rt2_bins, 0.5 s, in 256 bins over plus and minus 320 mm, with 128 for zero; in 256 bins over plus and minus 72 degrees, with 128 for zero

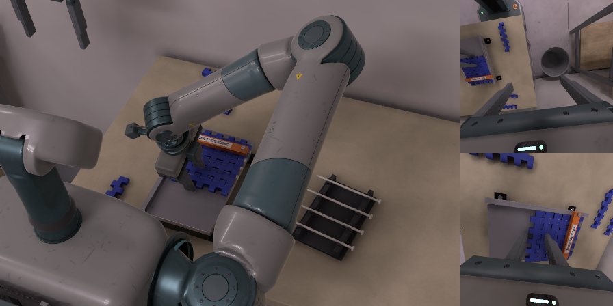R 457 20 68, 26 0 -97, 97 0 26, 46. L 548 359 310, 0 0 -100, 0 100 0, 128. Base. Camera -318 -479 1215, 57 30 -76, 38 -92 -8

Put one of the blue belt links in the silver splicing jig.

0 125 127 134 128 132 128 164 128 128 128 128 128 128 0 128 128 128
